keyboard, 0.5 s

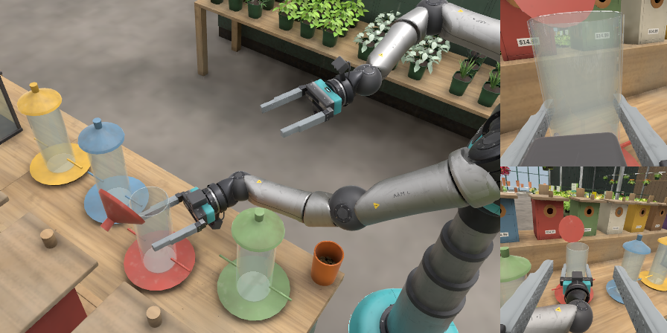R 77 639 766, -88 14 -46, -46 0 89, 76. L -185 828 610, -84 7 -53, -53 -3 85, 74. Camera 1817, 3 71 70, 100 -4 0

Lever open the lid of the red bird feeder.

R> z4 L> a1 f4 z6
